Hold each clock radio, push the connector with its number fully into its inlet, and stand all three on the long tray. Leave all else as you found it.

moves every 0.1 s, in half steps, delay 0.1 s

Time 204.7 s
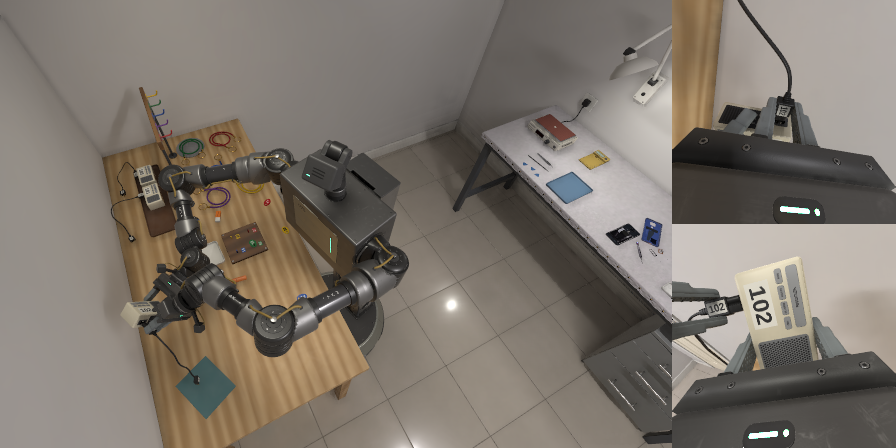C556 R360785348442522422421508561070e367756462 L371774333425553461461416462022e470725318

L489500509
L489500509
R503496499 L492500509
R506496499499498502500 L493500507
R507496497 L493500507502502501500
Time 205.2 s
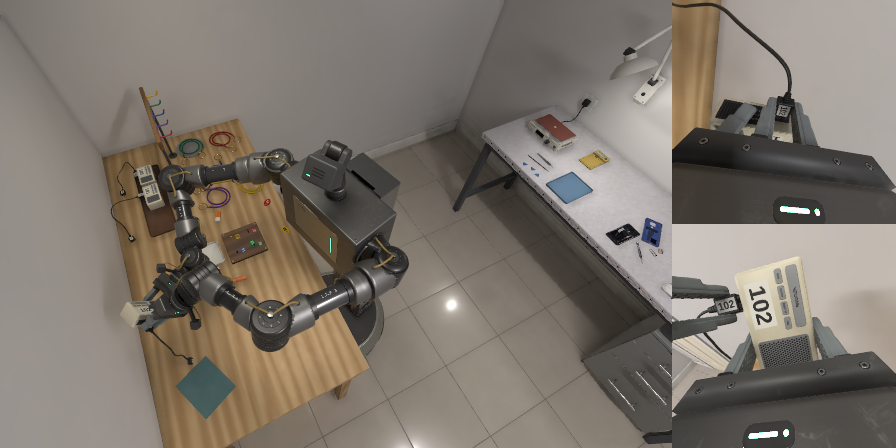C556 R360785348441523422422509562070e367756462 L369774335425553461461416462022e468725322

R508496496 L496500507
L497500505
hold
hold
hold
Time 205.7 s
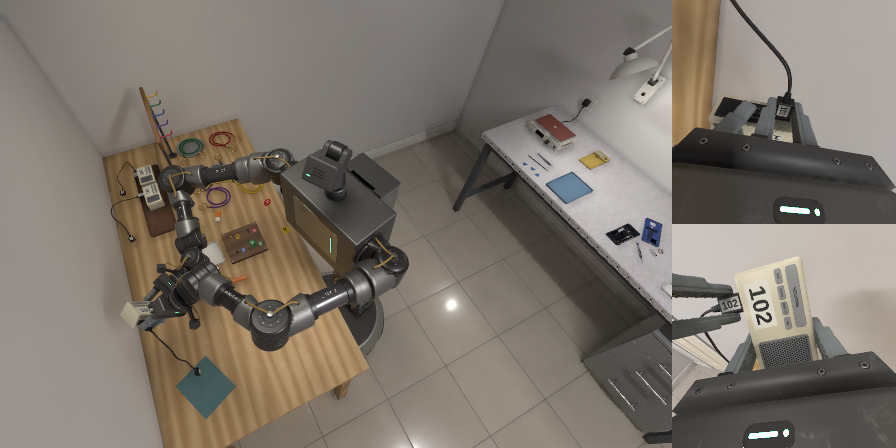C556 R360785348441522422422509562070e367756461 L368774335424553462461416461022e467725322

R511496495501494503500 L496500509
R517496492502490504500 L491502513502502501500
R521496490502490504500 L488502518503504502500
R525494488501488506500 L487500520
R527494484503486507500 L486500522503506502500e494500508
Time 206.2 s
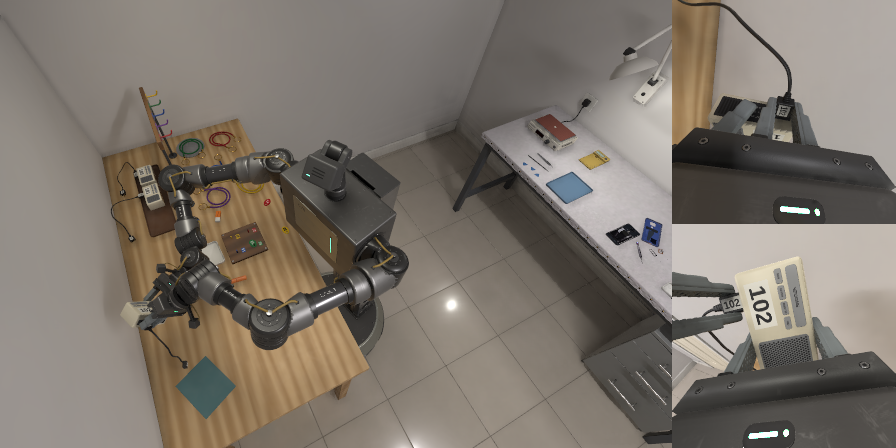C556 R360785348441523422422508562070e367756462 L367774336425553461461417461022e467726323

R527494484503486507500 L486500522e494498508
L487500520e496500507
R526494486 Le497502505
R519494489502490504500 L491502513502504504500
R512494493501494503500 L494500508501502503500
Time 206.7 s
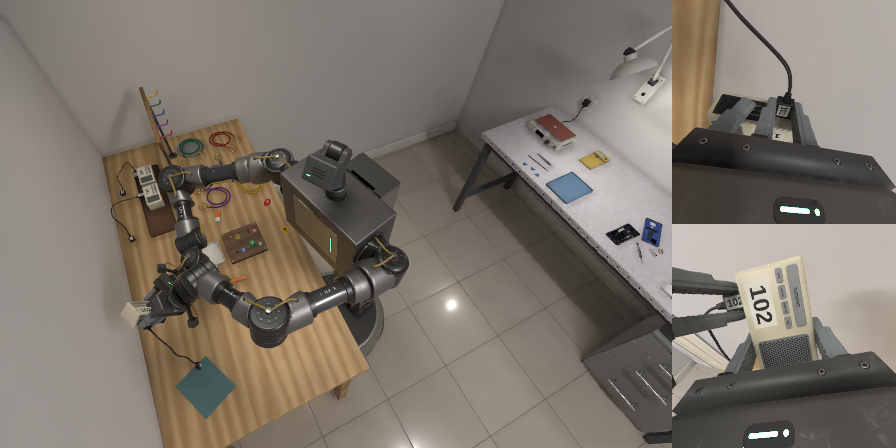C556 R360785348442523422421508561070e367756461 L367774336425553462460417462022e466725324

R504494498499498502500 L499500504
R499496502497500501500 L503500499500500500500
R496496502498502499500 L504500498
R495496504 L503500495498498499500
hold
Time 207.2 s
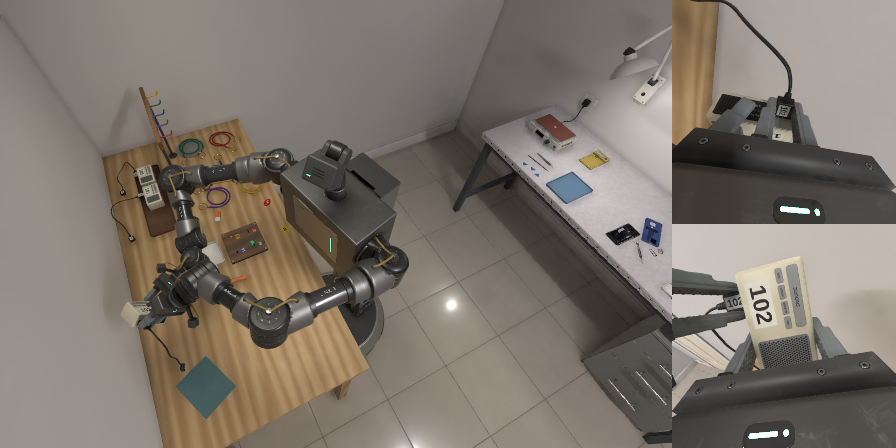C556 R360785348442522422421508561070e367756462 L366774336424553462461416462022e467725323

hold
hold
hold
hold
hold
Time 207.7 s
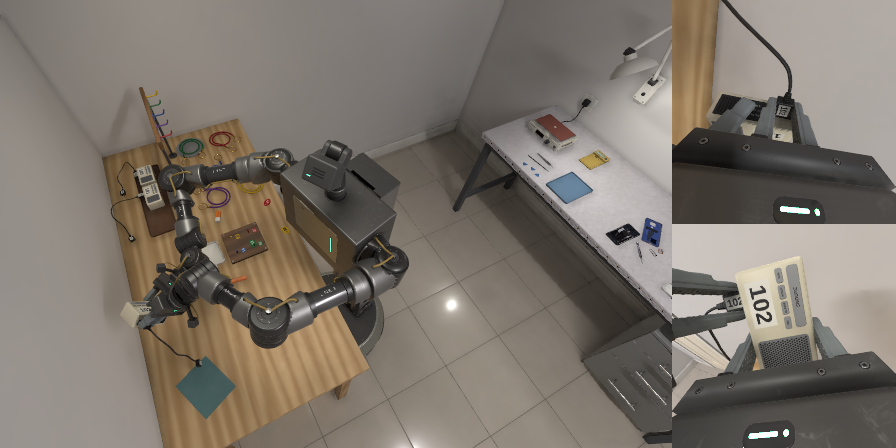C556 R360785348442523422421508561070e367756462 L366774336424553462461416462022e467725324

hold
hold
hold
hold
hold
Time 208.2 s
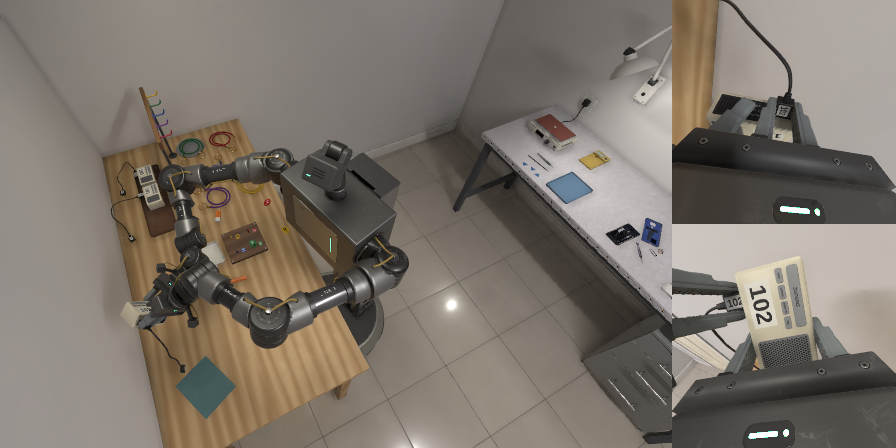C556 R360785348442523422421508561070e367756462 L366774336424553462461416462022e467725324

hold
hold
hold
hold
hold
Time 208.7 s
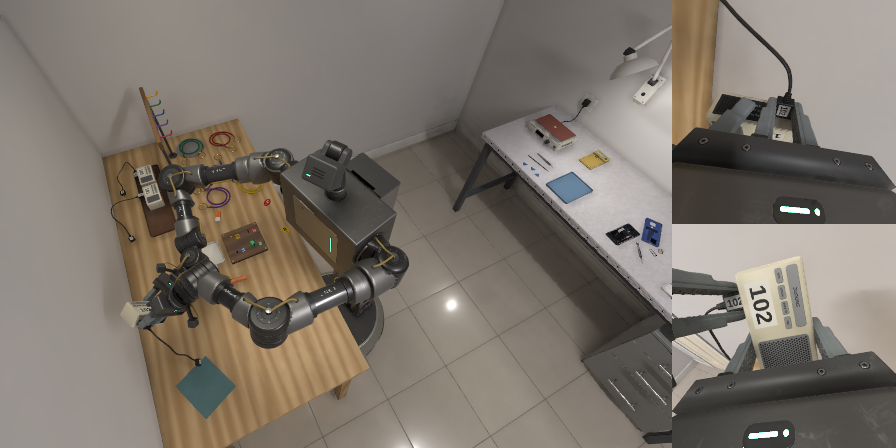C556 R360785348442523422421508561070e367756462 L366774336424553462461416462022e467725324

hold
hold
hold
hold
hold
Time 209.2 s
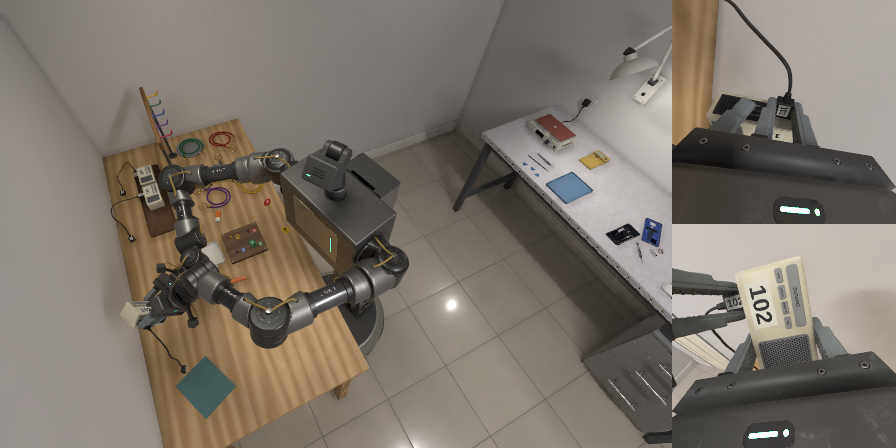C556 R360785348442523422421508561070e367756462 L366774336424553462461416462022e467725324

hold
hold
hold
hold
hold
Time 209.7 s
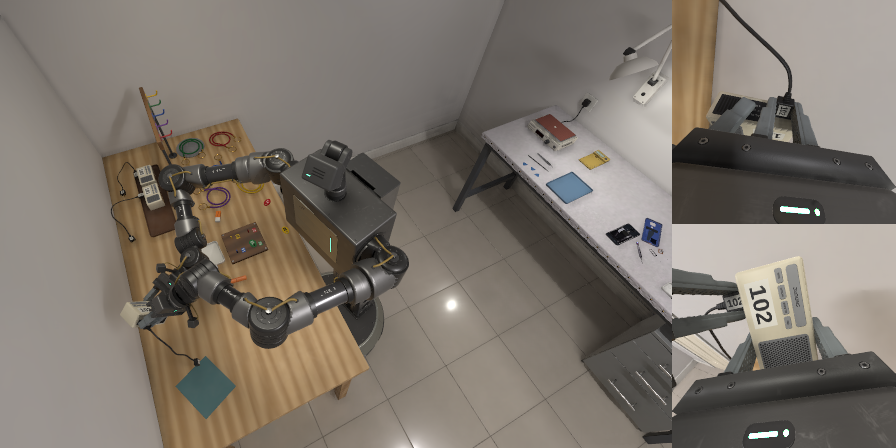C556 R360785348442523422421508561070e367756462 L366774336424553462461416462022e467725324

hold
hold
hold
hold
hold
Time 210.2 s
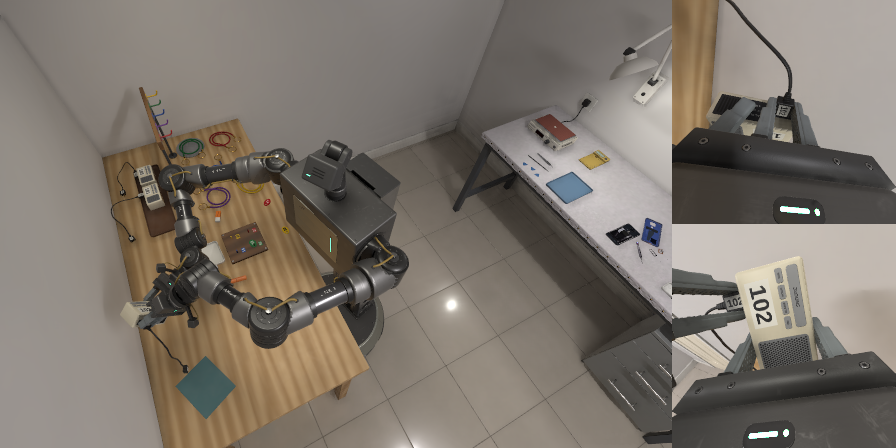C556 R360785348442523422421508561070e367756462 L366774336424553462461416462022e467725324

hold
hold
hold
hold
hold
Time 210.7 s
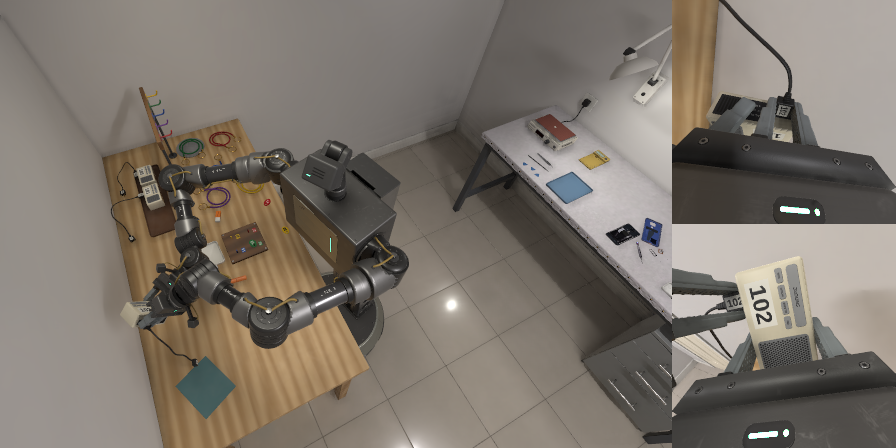C556 R360785348442523422421508561070e367756462 L366774336424553462461416462022e467725324

hold
hold
hold
hold
hold
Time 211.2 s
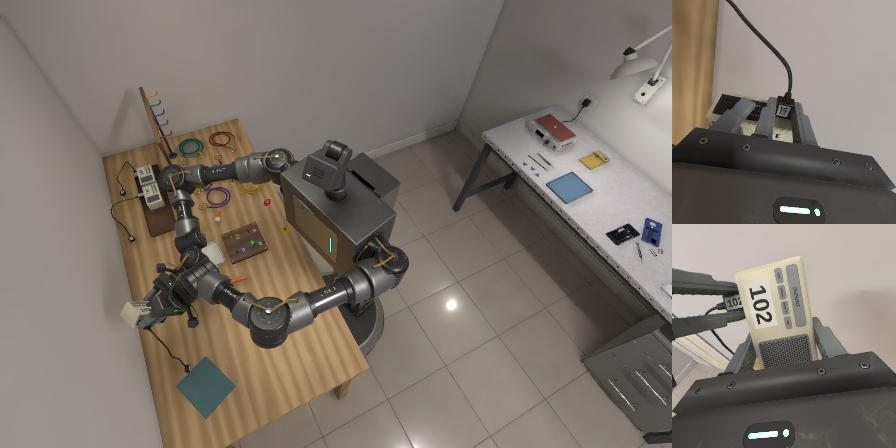C556 R360785348442523422421508561070e367756462 L366774336424553462461416462022e467725324

hold
hold
hold
hold
hold
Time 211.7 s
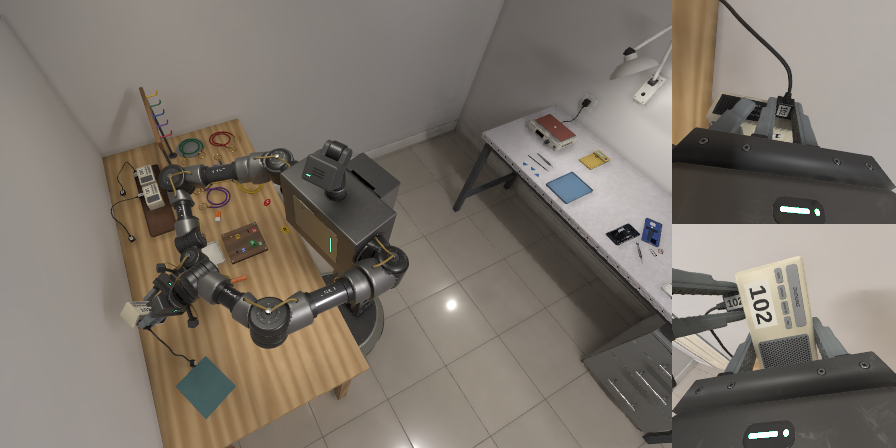C556 R360785348442523422421508561070e367756462 L366774336424553462461416462022e467725324

hold
hold
hold
hold
hold
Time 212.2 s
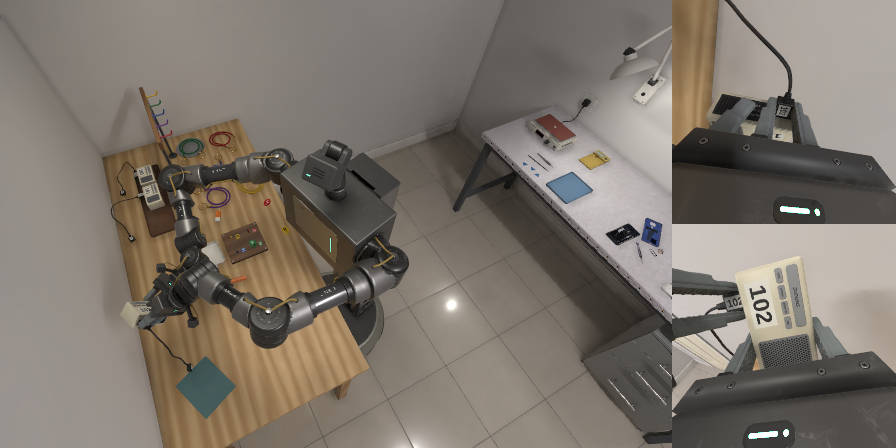C556 R360785348442523422421508561070e367756462 L366774336424553462461416462022e467725324

hold
hold
hold
hold
hold
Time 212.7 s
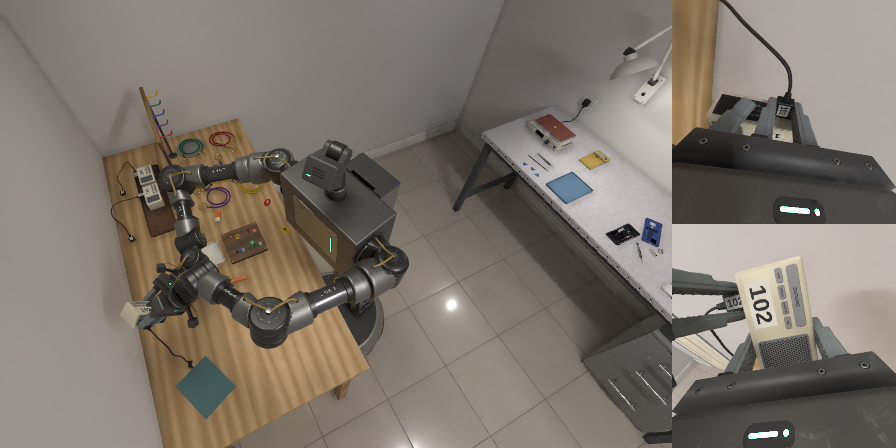C556 R360785348442523422421508561070e367756462 L366774336424553462461416462022e467725324

hold
hold
hold
hold
hold
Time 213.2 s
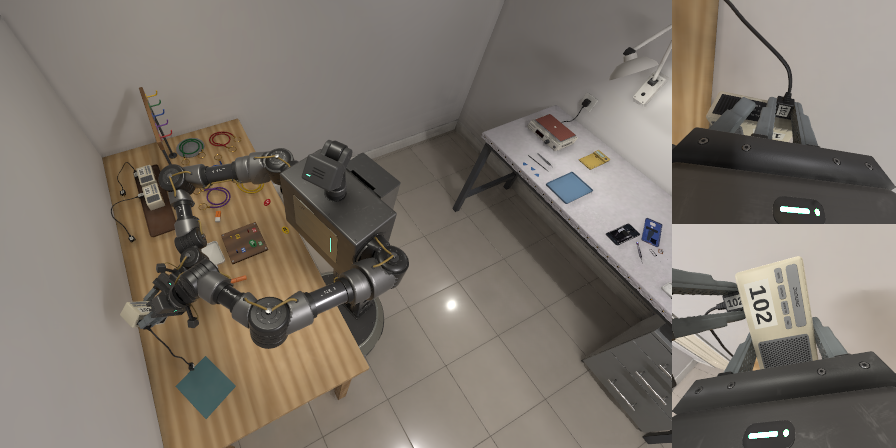C556 R360785348442523422421508561070e367756462 L366774336424553462461416462022e467725324

hold
hold
hold
hold
hold
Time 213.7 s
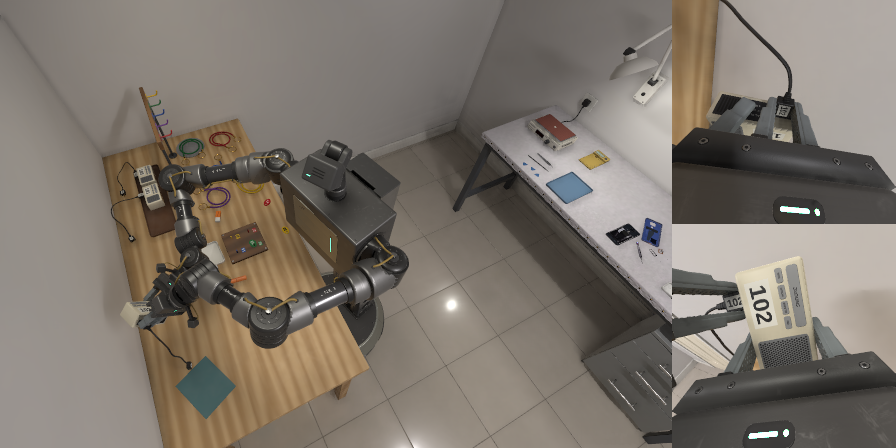C556 R360785348442523422421508561070e367756462 L366774336424553462461416462022e467725324

hold
hold
hold
hold
hold
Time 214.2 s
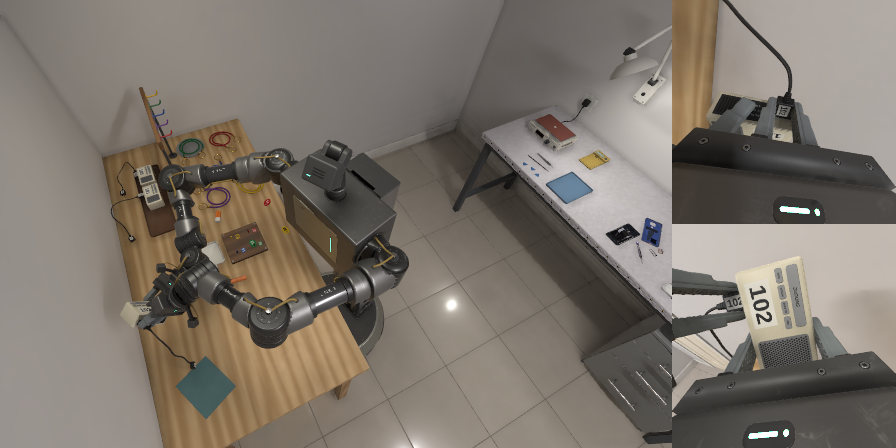C556 R360785348442523422421508561070e367756462 L366774336424553462461416462022e467725324

hold
hold
hold
hold
hold
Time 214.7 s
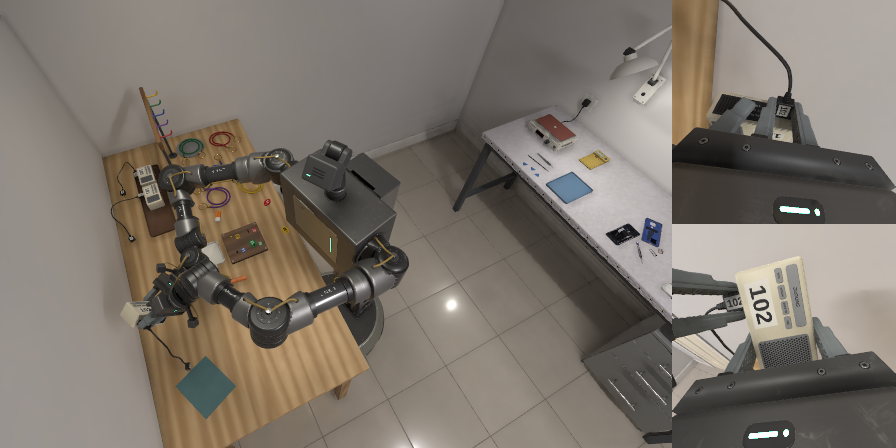C556 R360785348442523422421508561070e367756462 L366774336424553462461416462022e467725324

hold
hold
hold
hold
hold
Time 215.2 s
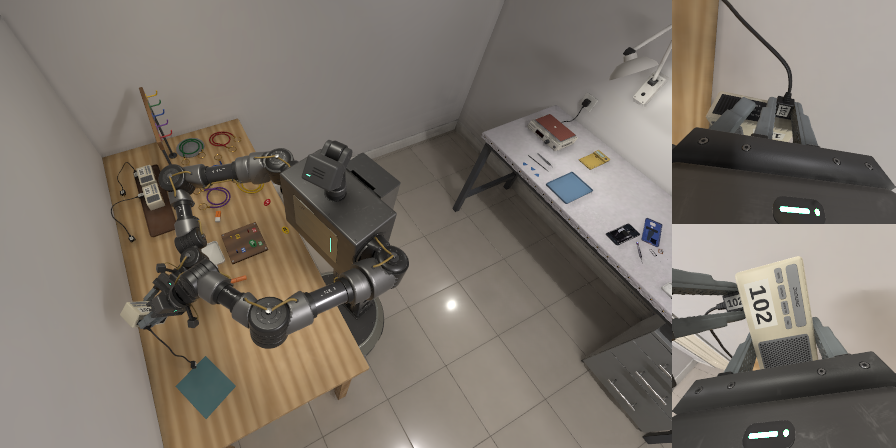C556 R360785348442523422421508561070e367756462 L366774336424553462461416462022e467725324

hold
L505500496498498499513
hold
hold
hold
